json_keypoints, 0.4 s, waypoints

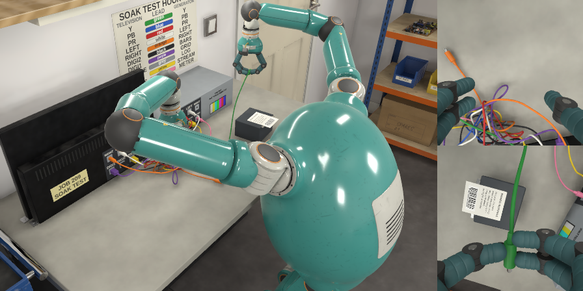R 454 -272 1102, -1 -1 -100, 91 42 -2, 5, tips 0 -12 128, 12 10 130, -12 11 131. L 392 188 1023, -7 0 -100, 28 96 -2, 75, tips 0 46 146, 12 -46 147, -12 -46 147. Base. Camera -369 912 1785, 52 -63 -57, -77 -64 1
{"right": {"points": [456.0, -271.3, 1222.2, 443.0, -277.7, 1102.4, 465.7, -267.1, 1102.0], "thumb": [0.0, -11.8, 128.3], "index": [11.5, 9.9, 130.4], "middle": [-11.5, 10.8, 130.7]}, "left": {"points": [400.5, 187.3, 1143.0, 405.7, 233.2, 1022.5, 379.3, 142.0, 1024.1], "thumb": [0.0, 46.2, 145.6], "index": [11.5, -45.8, 146.8], "middle": [-11.5, -45.8, 146.7]}, "base": [0.0, 0.0, 0.000]}

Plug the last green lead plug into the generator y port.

{"right": {"points": [473.9, -163.7, 1180.6, 462.3, -176.7, 1061.5, 475.2, -161.4, 1060.2], "thumb": [0.0, -1.1, 121.9], "index": [11.5, 0.3, 125.1], "middle": [-11.5, 0.1, 125.3]}, "left": {"points": [400.5, 187.4, 1143.1, 405.7, 233.1, 1022.5, 379.3, 142.2, 1024.1], "thumb": [0.0, 47.0, 145.1], "index": [11.5, -45.7, 146.9], "middle": [-11.5, -45.7, 146.7]}, "base": [-0.2, -0.1, 0.000]}
